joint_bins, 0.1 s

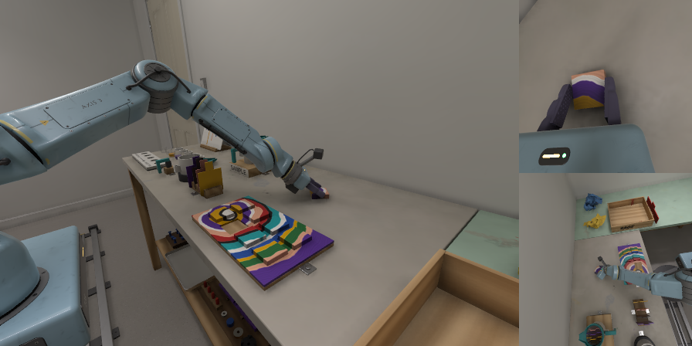R joints -26 66 -43 87 112 -2 126, 757 -91 21, 59 -50 -63, -65 -76 -1, 49. Torso joints 484. Camera 252 -495 302, 56 77 -32, 79 -60 -6

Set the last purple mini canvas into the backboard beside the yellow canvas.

130 124 132 128 128 124 126 153 128
